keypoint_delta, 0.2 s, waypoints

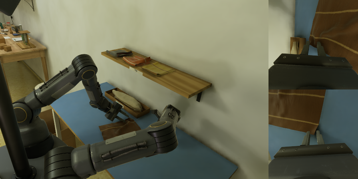R 136 759 813, -34 93 11, 74 20 65, 22. L -13 755 1003, 75 64 16, -52 73 -46, 27. Base. Camera 784, 3 48 88, 100 -6 0

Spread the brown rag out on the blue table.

R497476463530513526538496533 L470473495495505497501499501 B500499500
